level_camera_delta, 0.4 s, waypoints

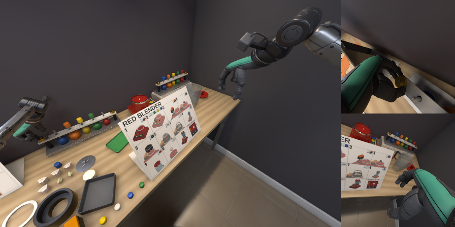R 218 205 387, -1 100 -1, -26 1 97, 63, tips 15 7 125, 24 85 125, 6 85 125, -10 40 66, -22 39 59. L -664 462 374, 0 100 1, 97 0 25, 23, tips 15 -28 124, 24 -65 125, 6 -66 124, -10 -40 63, -21 -40 57. Base. Head 0 36. Camera 571, 0 63 78, 100 0 0

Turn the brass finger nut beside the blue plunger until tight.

R500500499500500500501t500500500i500500500m500500500r500500500l500500500 L499498499500531499485t501484496i499508498m500506498r500500495l500500497 B500500500 E499499
